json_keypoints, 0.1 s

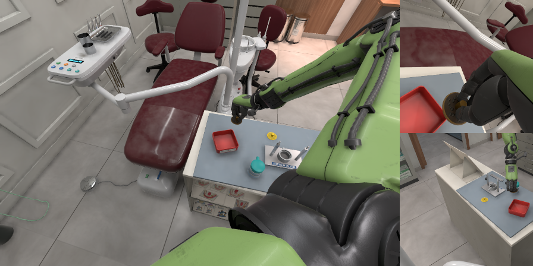R 459 -438 200, 0 0 -100, 100 3 0, 7, tips 15 35 125, 21 58 126, 4 57 125, -13 68 121. Base. Camera 114 -38 775, 50 -30 -81, -52 -86 0
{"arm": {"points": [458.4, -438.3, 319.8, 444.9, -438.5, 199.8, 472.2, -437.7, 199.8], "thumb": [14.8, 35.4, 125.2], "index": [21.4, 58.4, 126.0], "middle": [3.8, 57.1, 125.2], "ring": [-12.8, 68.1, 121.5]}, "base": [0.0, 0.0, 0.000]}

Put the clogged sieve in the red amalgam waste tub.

{"arm": {"points": [457.7, -438.4, 320.3, 447.8, -438.6, 200.3, 467.8, -438.0, 200.3], "thumb": [17.3, 43.0, 124.2], "index": [21.9, 54.5, 124.5], "middle": [3.7, 57.2, 125.1], "ring": [-12.8, 68.0, 121.5]}, "base": [-1.5, -0.1, 0.081]}
